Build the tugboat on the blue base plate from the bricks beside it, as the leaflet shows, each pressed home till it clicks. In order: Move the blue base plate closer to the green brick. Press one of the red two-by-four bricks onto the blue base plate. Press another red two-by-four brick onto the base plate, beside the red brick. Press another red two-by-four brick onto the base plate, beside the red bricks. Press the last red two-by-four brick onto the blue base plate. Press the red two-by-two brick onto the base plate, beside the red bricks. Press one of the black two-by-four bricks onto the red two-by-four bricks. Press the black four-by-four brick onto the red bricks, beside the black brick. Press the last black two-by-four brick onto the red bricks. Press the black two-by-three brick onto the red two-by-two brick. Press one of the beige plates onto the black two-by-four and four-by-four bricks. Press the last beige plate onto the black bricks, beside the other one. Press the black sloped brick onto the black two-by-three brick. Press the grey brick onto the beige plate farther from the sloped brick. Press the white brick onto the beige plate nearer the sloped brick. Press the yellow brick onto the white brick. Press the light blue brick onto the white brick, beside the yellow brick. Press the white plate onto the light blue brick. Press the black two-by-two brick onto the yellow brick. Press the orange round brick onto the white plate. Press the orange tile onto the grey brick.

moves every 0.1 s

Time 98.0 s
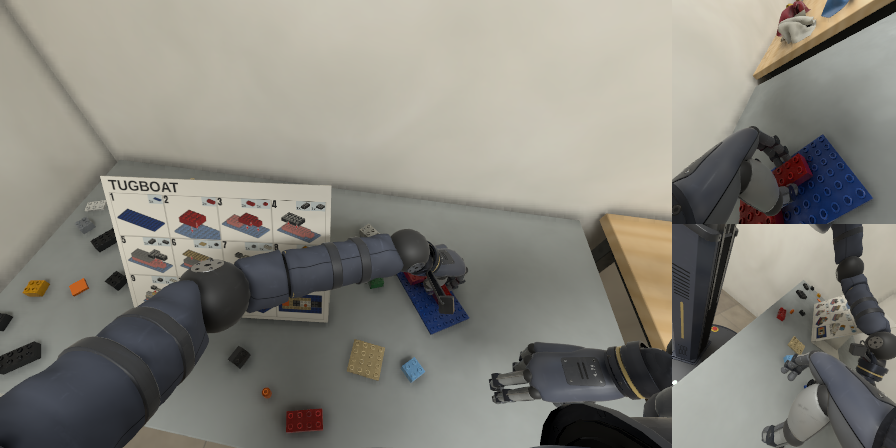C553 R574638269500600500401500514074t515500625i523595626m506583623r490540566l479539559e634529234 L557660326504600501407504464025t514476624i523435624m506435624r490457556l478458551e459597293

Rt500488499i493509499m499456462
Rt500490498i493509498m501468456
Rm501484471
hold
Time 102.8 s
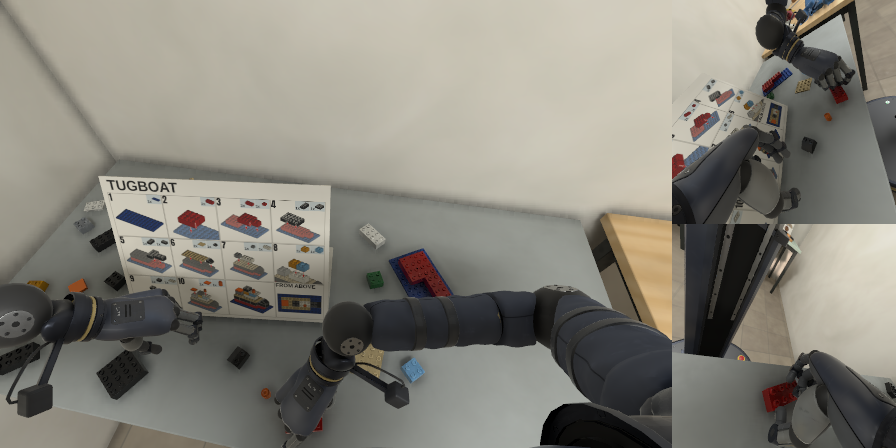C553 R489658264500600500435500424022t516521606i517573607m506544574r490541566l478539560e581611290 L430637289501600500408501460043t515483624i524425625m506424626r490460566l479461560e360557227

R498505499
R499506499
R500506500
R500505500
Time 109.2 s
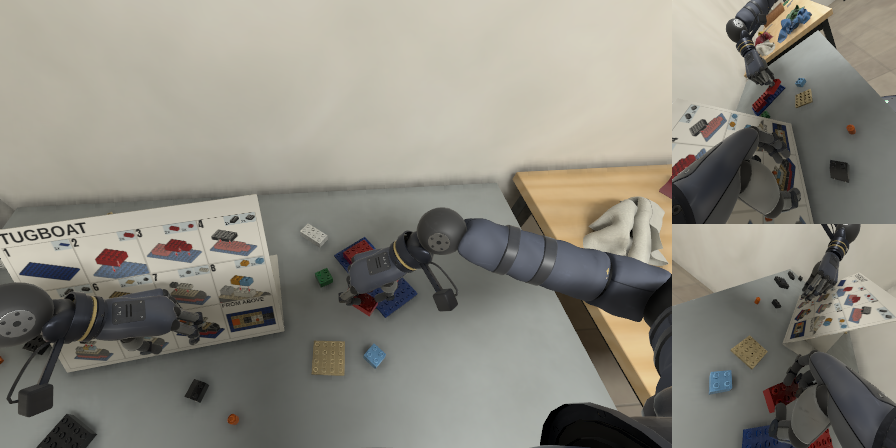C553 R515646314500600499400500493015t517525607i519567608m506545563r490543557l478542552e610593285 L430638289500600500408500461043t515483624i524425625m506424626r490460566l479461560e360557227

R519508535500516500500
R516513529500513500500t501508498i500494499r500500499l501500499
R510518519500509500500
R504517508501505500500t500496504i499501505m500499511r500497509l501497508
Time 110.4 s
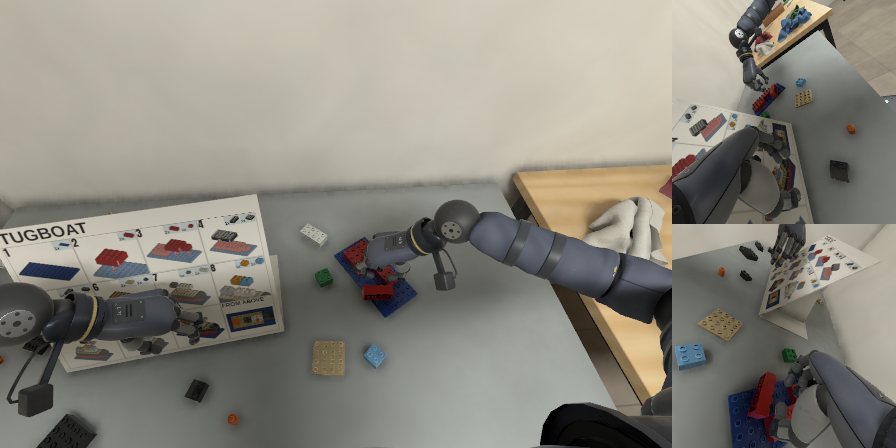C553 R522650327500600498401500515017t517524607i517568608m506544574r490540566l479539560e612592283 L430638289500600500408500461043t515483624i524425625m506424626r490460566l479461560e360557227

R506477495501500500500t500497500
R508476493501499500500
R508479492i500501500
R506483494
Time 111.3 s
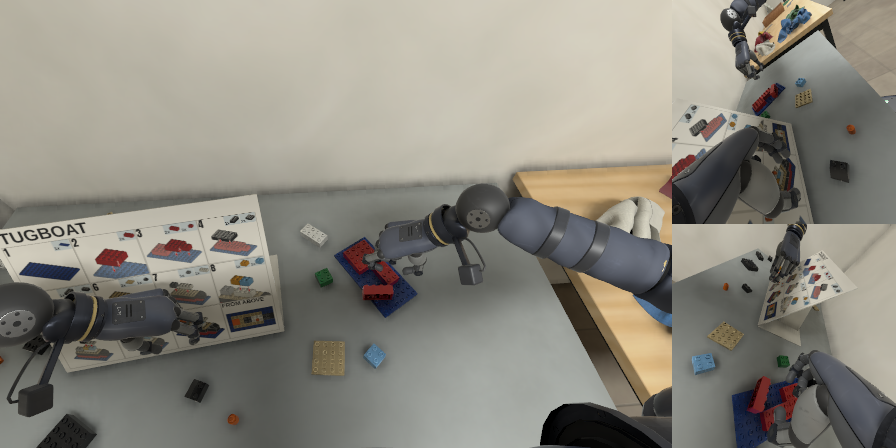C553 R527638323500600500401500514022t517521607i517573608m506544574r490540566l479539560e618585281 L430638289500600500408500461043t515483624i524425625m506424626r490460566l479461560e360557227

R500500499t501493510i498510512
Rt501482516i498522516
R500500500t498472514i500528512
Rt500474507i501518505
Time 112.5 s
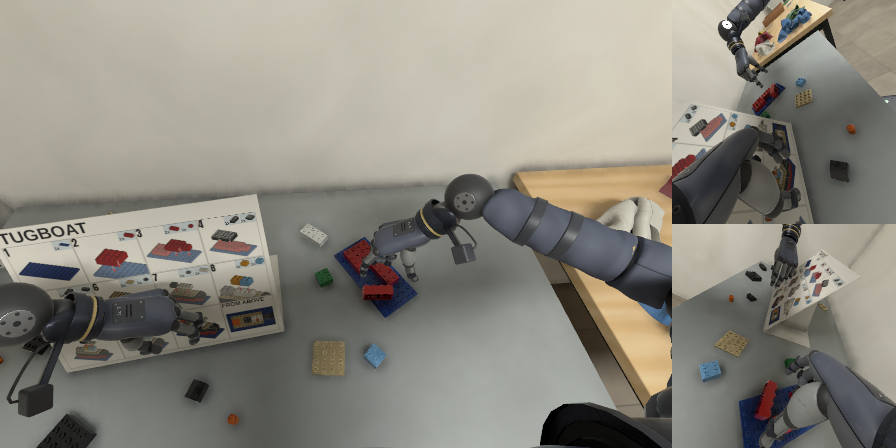C553 R525641323499598481400501510058t515496624i515595625m506544574r490540566l479539560e613588285 L430638289500600500408500461043t515483624i524425625m506424626r490460566l479461560e360557227

R496508502484496501500t500512502i500492502m500500498r500500498l500500498
R497507502485496501500t500499500i500499500m500500501r501500500l501500500
R497508502485497501500m500500501r500500501
R496509502484497500500t500495498r500500501l500500501
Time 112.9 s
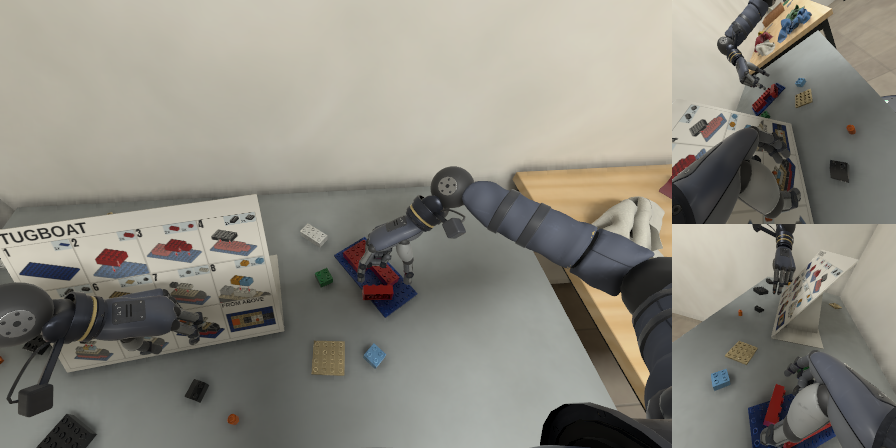C553 R523644323499590457400501504056t515498625i515593626m506544574r490540566l479539559e605592291 L430637289500600500408500461043t515483624i524425625m506424626r490460566l479461560e360557227

R496509502484497500500t500501500i500498500
R496509502485497500500t500512501i500488501m500500497r500500498l500500498
R497511502486497499500t500502500i500498500m500500499r500501500l501500500
R498512502488498499500i500504499m500500501r500500501
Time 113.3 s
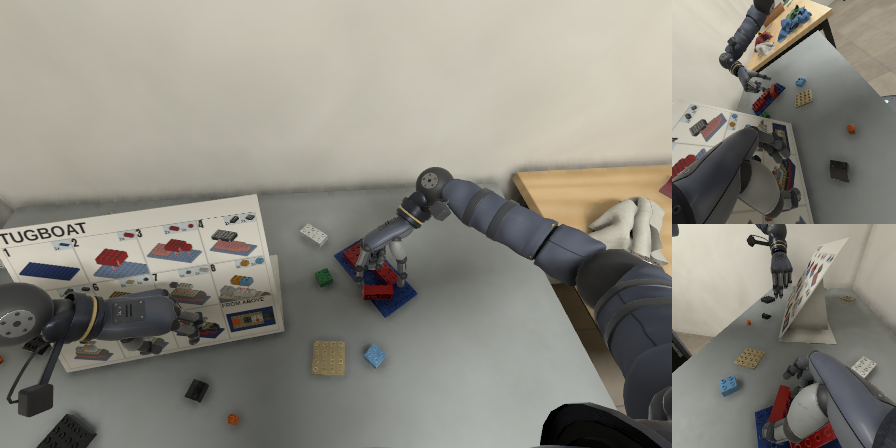C553 R522648324502578438400502499047t515503625i515588626m506544573r490540565l479539559e595596296 L430637289500600500408500461043t515483624i524425625m506424626r490460566l479461560e360557227

R499511501493499500500i500508499m500500502r500500501l500500501
R500510500
R501506499
hold
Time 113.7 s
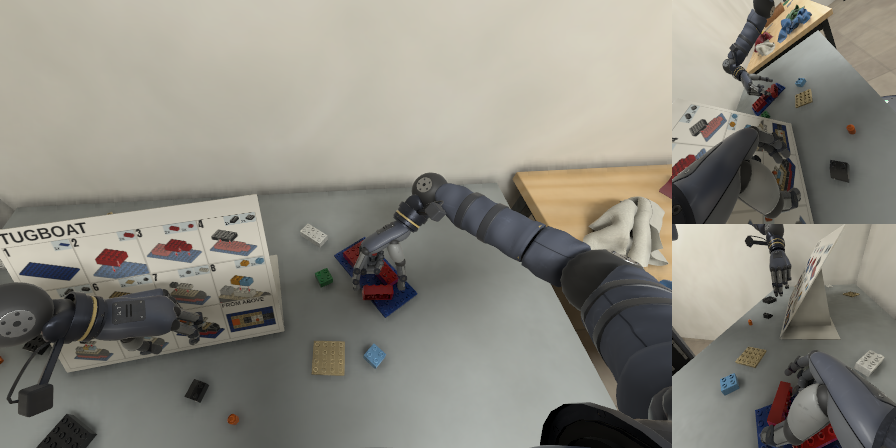C553 R522652323502576435400501499054t515500625i515594625m506544575r490540566l479539560e591598297 L430637289500600500408500461043t515483624i524425625m506424626r490460566l479461560e360557227

hold
hold
R499507500
R499513501499499500500
R500513500498499500500
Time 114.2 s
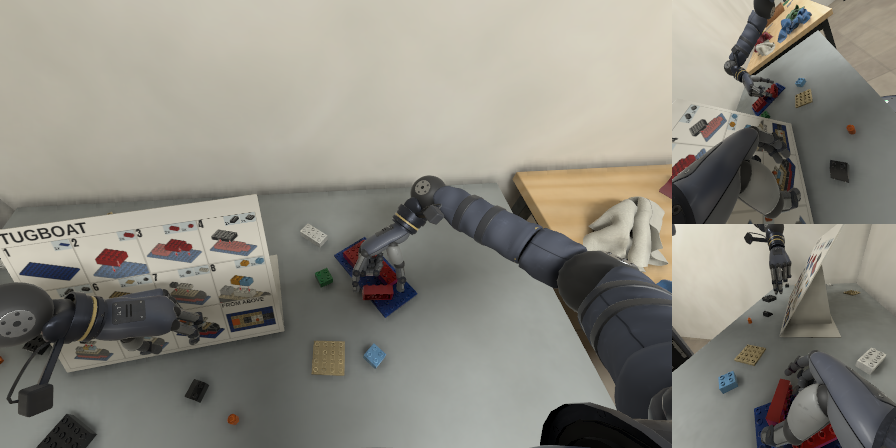C553 R521654324502576434400501498054t515500625i515594625m506544575r490540566l479539560e589599297 L430637290500600500408500461043t515483624i524425625m506424626r490460566l479461560e360557227

R500509500
hold
R500501500500500500500
hold
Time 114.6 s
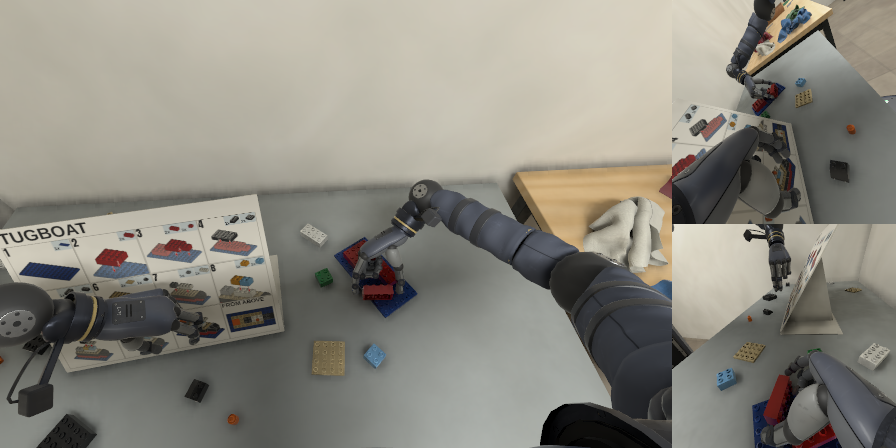C553 R521657324502575434400501498054t515500625i515594625m506544575r490540566l479539560e588600297 L430638289500600500408500461043t515483624i524425625m506424626r490460566l479461560e360557227

R500500500
Rt500503500i500495500
Rt500504500i500494500
Ri500494500
Rt500504500i500494500
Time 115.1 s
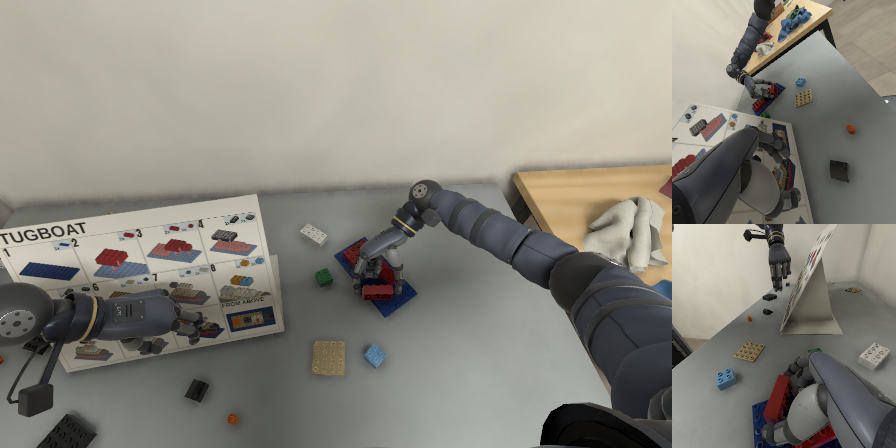C553 R521657324502575434400501498047t515503625i515588625m506544575r490540566l479539560e588600297 L430638289500600500408500461043t515483624i524425625m506424626r490460566l479461560e360557227

Rt500504500i500494500
Ri500494500
Rt500503500i500495500
Rt500499500i500499500
Rt500504500i501495500m500500499r500500499
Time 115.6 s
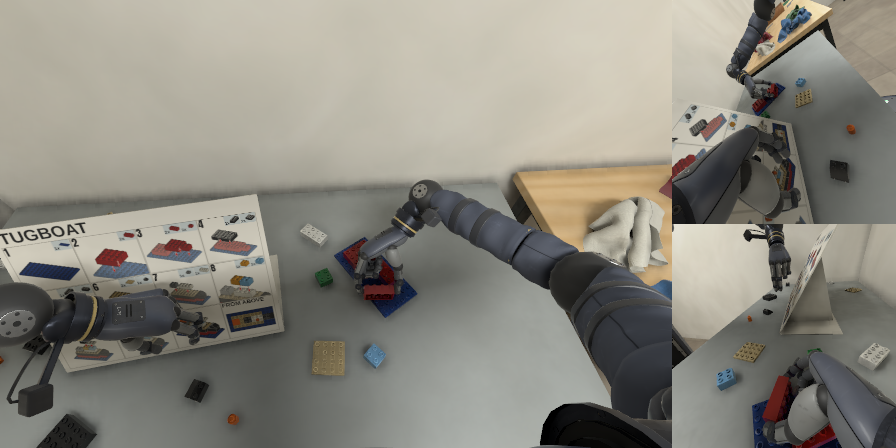C553 R521657324502575434400501498042t515506625i515582625m506544575r490540566l479539560e588600297 L430638289500600500408500461043t515483624i524425625m506424626r490460566l479461560e360557227

Rt500510500i501490500m500500497r500500497l500500498
Rt500514499i501487499l501500497
Rm500500497r500500497
Rt501514499i501487498m500500497r500500497l501501497
Rm500500497r500500497
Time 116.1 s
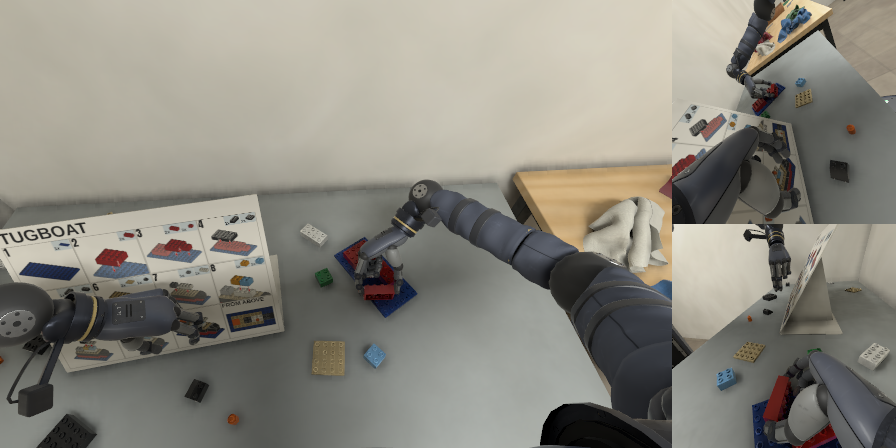C553 R521657324502575434400501498040t515507624i515581625m506544571r490540562l479539556e588600297 L430638289500600500408500461043t515483624i524425625m506424626r490460566l479461560e360557227

Rm500500497r500500497l500500498
Rm500500497r500500497l500500498
hold
Rm500500497r500501497l500501498
hold
Rm500500497l500501498
hold
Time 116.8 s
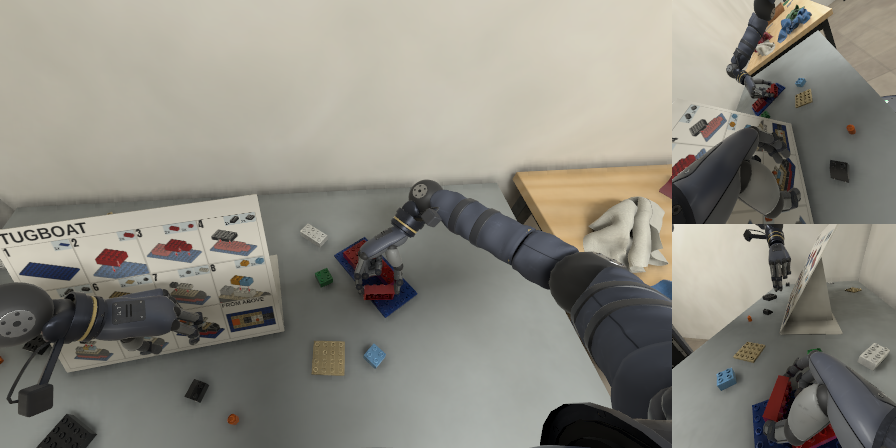C553 R521657324502575434400501498040t516507624i515581625m506544564r490541557l479541552e588600297 L430638289500600500408500461043t515483624i524425625m506424626r490460566l479461560e360557227

R500499500m500501498r499501499l500501499
R500492500
R500484501e508492502
R501477504505502500500r500502499e516488500
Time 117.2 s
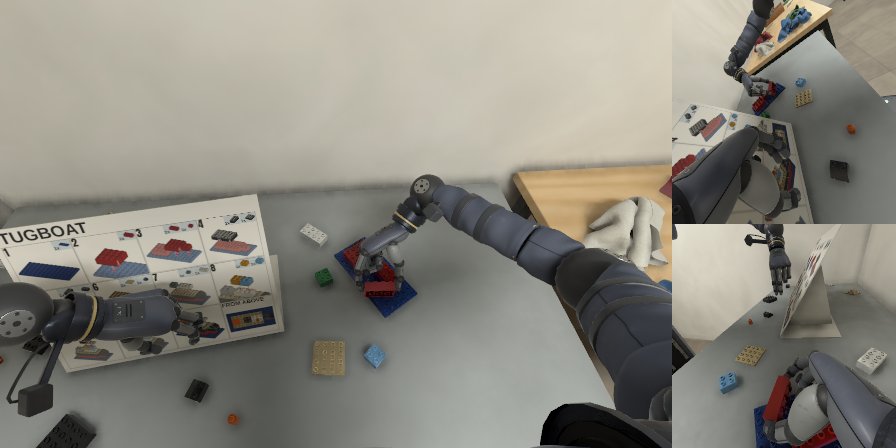C553 R521652324502575434400502498040t516507624i515581625m506545563r490542556l478542551e589599298 L430637289500600500408500461043t515483624i524425625m506424626r490460566l479461560e360557227

R501475507510505500500e521487496
R502481513513507500500
R502488518515508500500
R502494520516508499500
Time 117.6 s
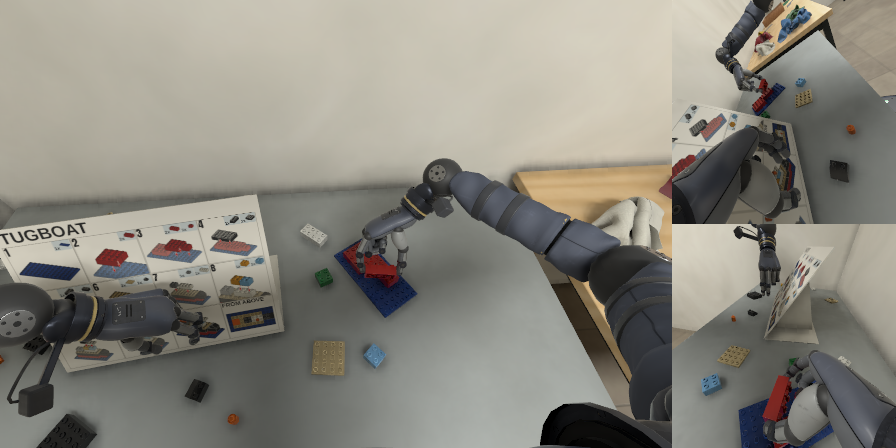C553 R522645331497588452400501509040t516507624i515581625m506545563r490543556l478542551e598594296 L430638290500600500408500461043t515483624i524425625m506424626r490460566l479461560e360557227

R502498520517508498500
R501500518517508498500
R501501517516508498500
R501501517516508497500
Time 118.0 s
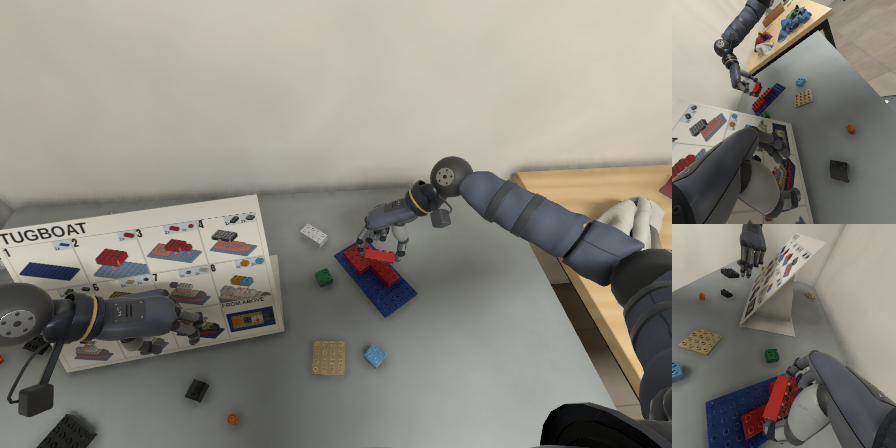C553 R522646340496597476402501522040t516507624i515581625m506545563r490543556l478542551e603592293 L430638290500600500408500461043t515483624i524425625m506424626r490460566l479461560e360557227

R501502517516509496500
R501503516516509496500
R501503516516508495500
R500503516516508494500
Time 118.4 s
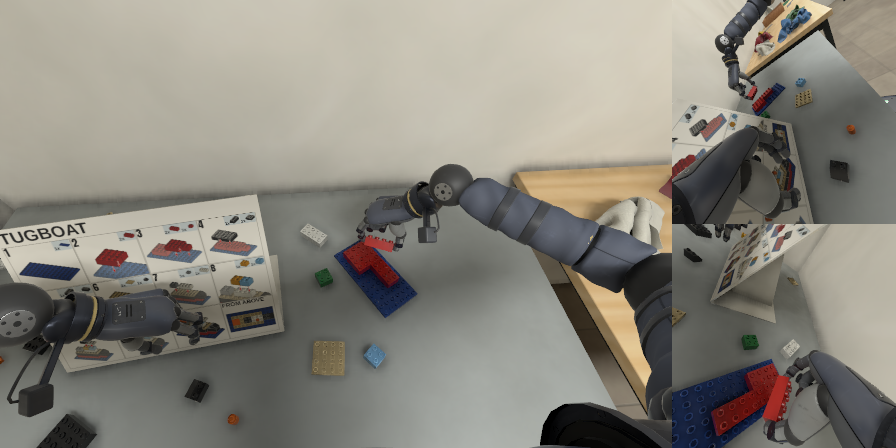C553 R523647349501600500406501535040t516507624i516581625m506545563r490543556l478542551e605591291 L430638289500600500408500461043t515483624i524425625m506424626r490460566l479461560e360557227

R500503516516508494500
R500503516515508494500
R499503516515508493500
R499503516515508493500
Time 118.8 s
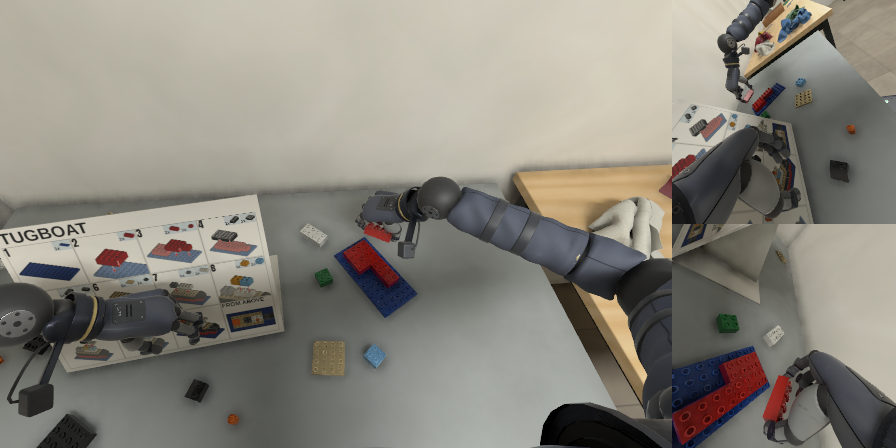C553 R523648357512597522411501546040t516507624i516581625m506545563r490543556l478542551e604593291 L430638289500600500408500461043t515483624i524425625m506424626r490460566l479461560e360557227

R500504516515508492500
R500505517515508491500
R499505518515508491500
R500507519514508490500
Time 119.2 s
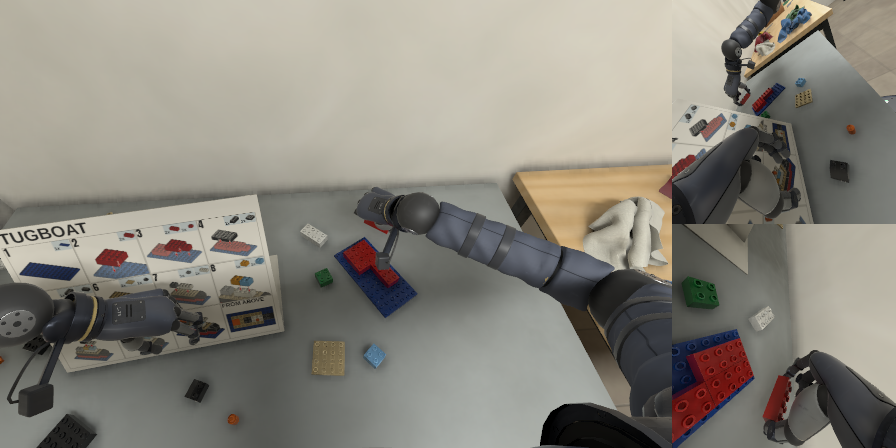C553 R523650365528587540418500557040t516507624i516581625m506545563r490543556l478542551e598600290 L430638289500600500408500461043t515483624i524425625m506424626r490460566l479461560e360557227

R500509519514508490500
R499512519514508490500
R499515518513509489500
R500518514511508489500
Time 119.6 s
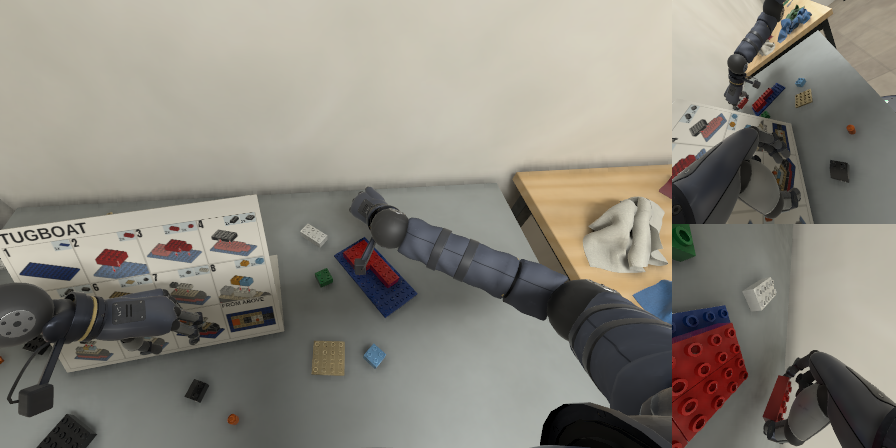C553 R524655374546572551426500567040t516507624i516581625m506545563r490543556l478542551e588607290 L430638289500600500408500461043t515483624i524425625m506424626r490460566l479461560e360557227

R500521509510506491500
R500518505506503495500
R500513501502501498500
R500507500
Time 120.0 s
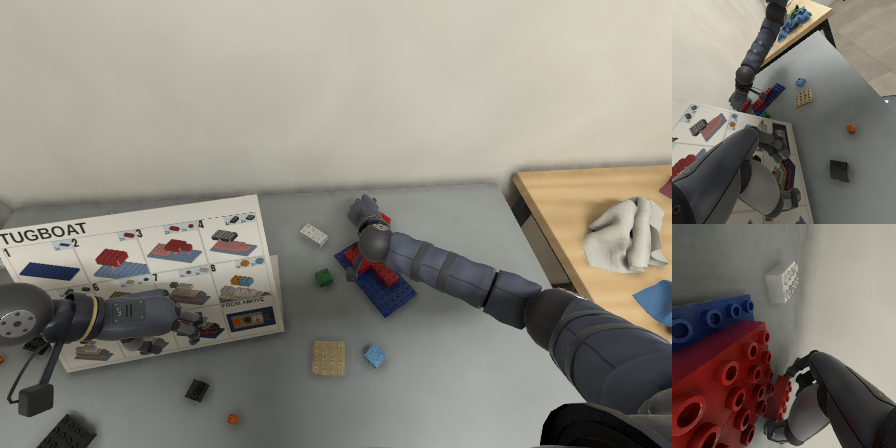C553 R524662376553565554429500570040t516507624i516581625m506545563r490543556l478542551e581612289 L430638289500600500408500461043t515483624i524425625m506424626r490460566l479461560e360557227

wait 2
Rt501510500i500490499
Rt500503500i500497500
Rt500499500i500501500
Rt500498500i501502500
Rt500497500i500503500
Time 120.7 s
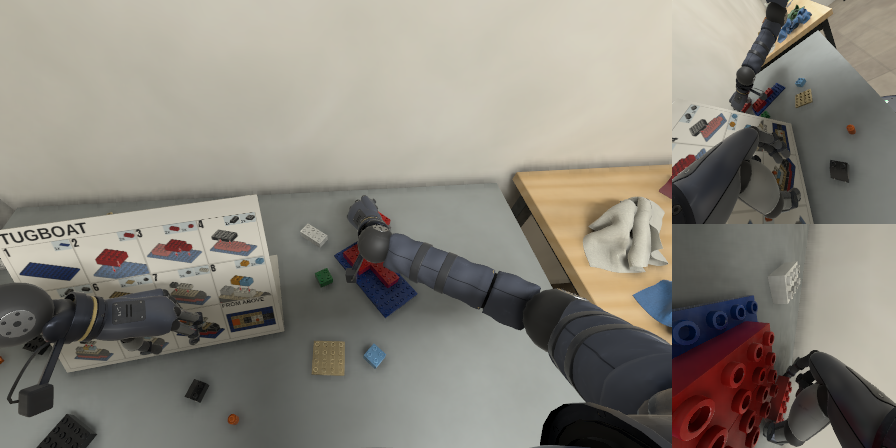C553 R524662376553565554429500570044t515505624i516583625m506545563r490543556l478542551e581612289 L430638289500600500408500461043t515483624i524425625m506424626r490460566l479461560e360557227

Rt500496500i500504500
Rt500492500i500511500m500499505r500498504l500500503
Rt500495500m500498507l500499503
Ri500507500m500499509r500498507l501498506
Rm500500506r500500504
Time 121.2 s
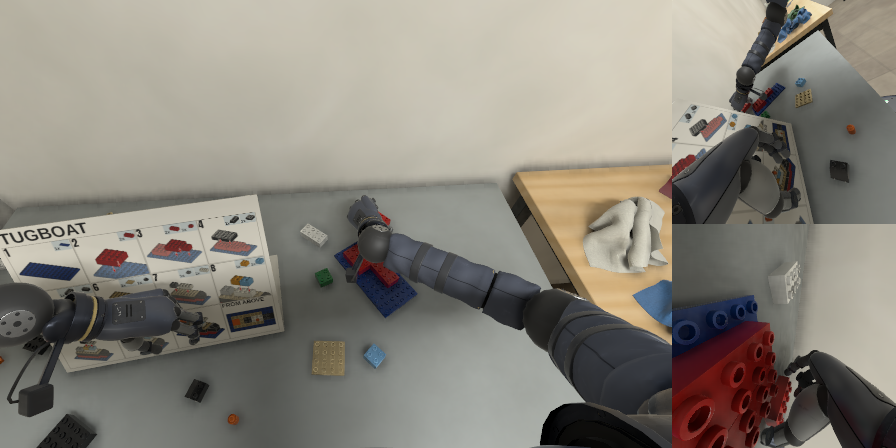C553 R524662376553565554429500570055t515499624i515594625m506543569r490541560l478540554e581612289 L430638289500600500408500461043t515483624i524425625m506424626r490460566l479461560e360557227

Rm500501504r500500502l500500503
Rr500500502l500500502
Rm500500502r500500502l500500502
hold
R500499500r500500502
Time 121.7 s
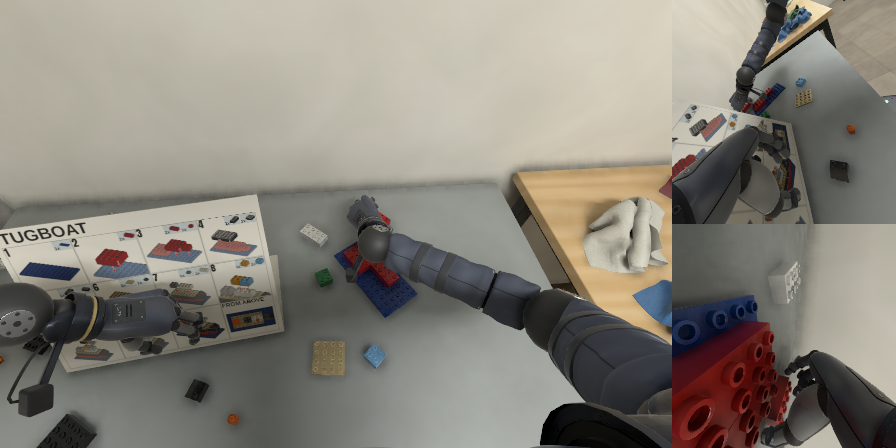C553 R524662376553565554429500570055t515499624i515595625m506544574r490541564l478540559e581612289 L430638289500600500408500461043t515483624i524425625m506424626r490460566l479461560e360557227

R500493500e503496504
R500486500r500499501
R501484500497496503500r500499501
R502485500494493505500
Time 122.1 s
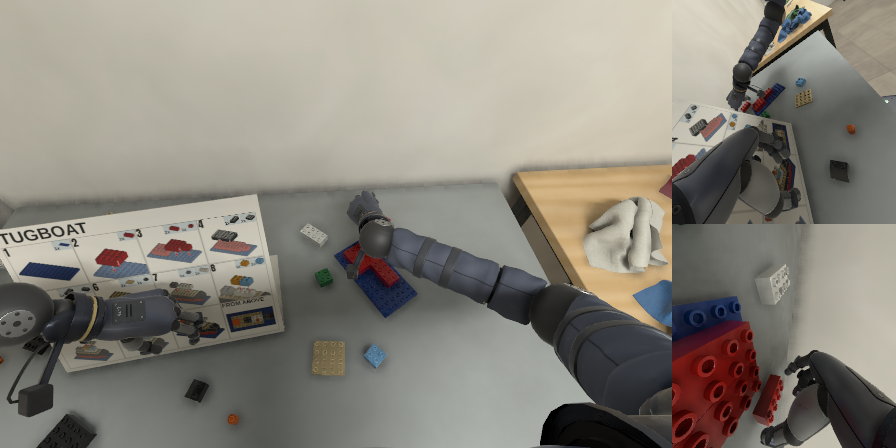C553 R524657376551567554427500568055t515499624i515595625m506543574r490540566l478540559e584610290 L430638289500600500408500461043t515483624i524425625m506424626r490460566l479461560e360557227

R503486500492491506500
R503489500490489507500
R503490501490489508500l500499500
R503490501490489508500
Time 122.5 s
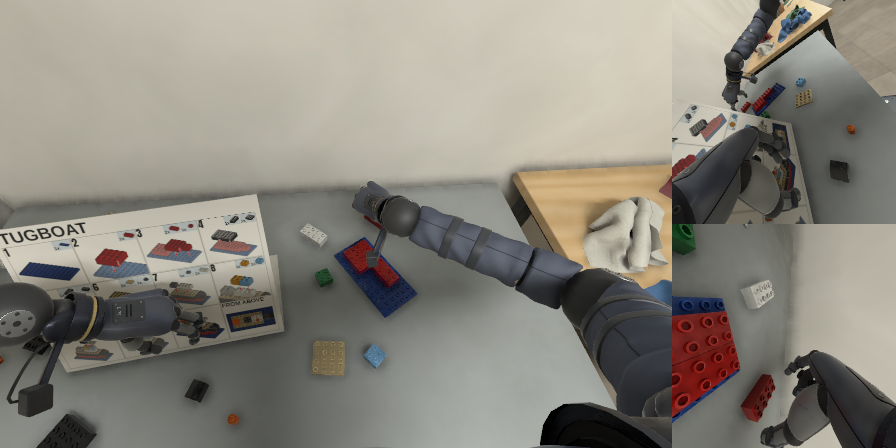C553 R524653376535579551417501556055t515499624i515595625m506543574r490540566l478539559e592602293 L430638289500600500408500461043t515483624i524425625m506424626r490460566l479461560e360557227

R503490500489488507500
R504490500489489506500
R503493501493494504500
hold
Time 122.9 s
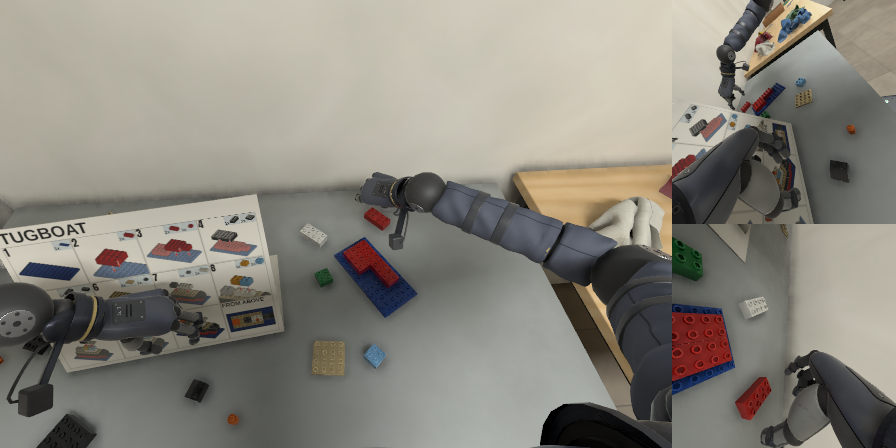C553 R525649376521588543410500544055t515499624i515595625m506543574r490540566l478539559e598593296 L430638289500600500408500461043t515483624i524425625m506424626r490460566l479461560e360557227

hold
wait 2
Rt500498500i500503500
Rt500494500i500507500
Rt500490499i500510499
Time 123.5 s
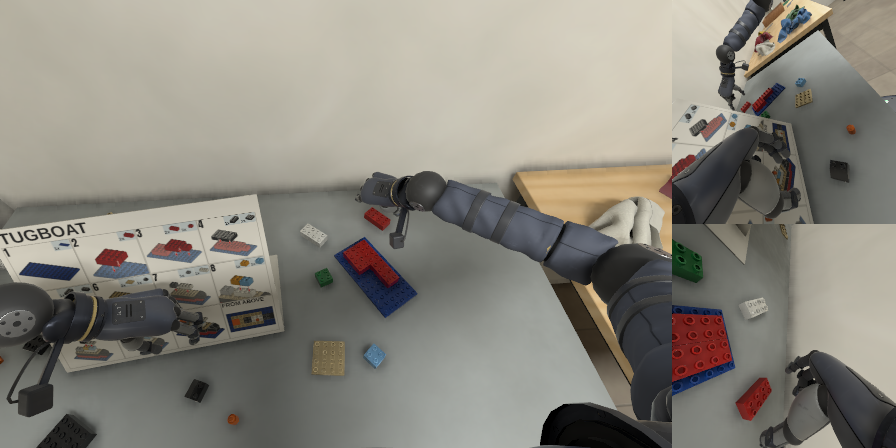C553 R525649376521588543410500544062t515495624i515600625m506543574r490540566l478539559e598593296 L430638289500600500408500461043t515483624i524425625m506424626r490460566l479461560e360557227

Rt500491499
hold
Ri500502499
hold
hold
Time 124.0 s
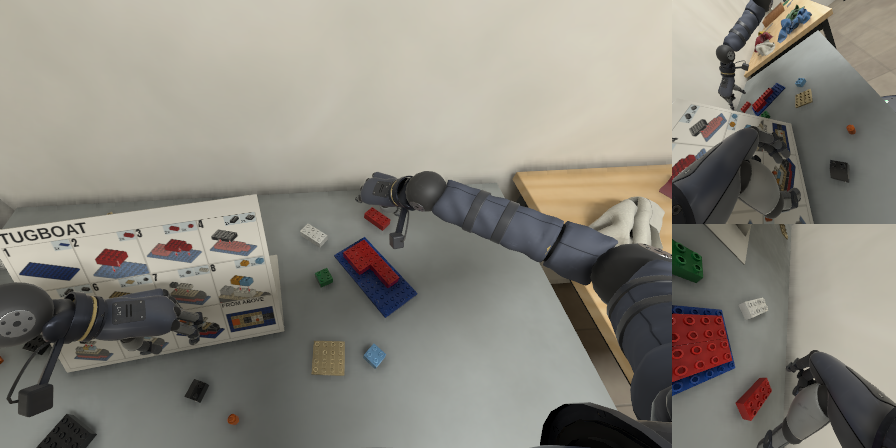C553 R525649376521588543410500544070t516488623i515602625m506543574r490540566l478539559e598593296 L430638289500600500408500461043t515483624i524425625m506424626r490460566l479461560e360557227

hold
R502499500497496501500t500510501i500496500
R505498500493493503500t500516501i500489500
R506498500492492504500t500516498
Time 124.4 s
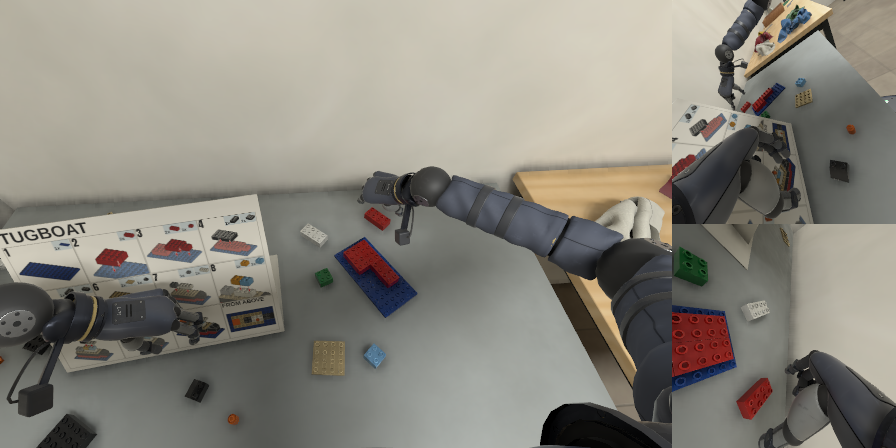C553 R526649375517590540408501539058t516496624i515596627m506543574r490540566l478539559e599590297 L430638289500600500408500461043t515483624i524425625m506424626r490460566l479461560e360557227

R506499500492492503500t500512492
R504499501491492503500t500513484i500492489
R504500501491492503500t500510485i500488482
R503501500491492503500t501511490i501489484
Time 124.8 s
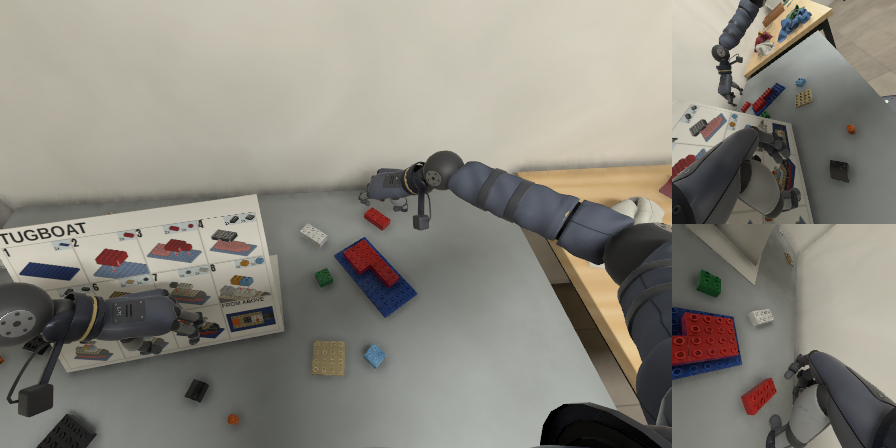C553 R528649375509595529404500527033t516514610i515581616m506543574r490540566l478539559e600586300 L430638289500600500408500461043t515483624i524425625m506424626r490460566l479461560e360557227

R503502501491492502500t500504496i501492491
R502503501491492502500t500504499i500497498
R502503501491492502500t500501499
R501503501491492501500t500503499i500498499m500500499r500500499
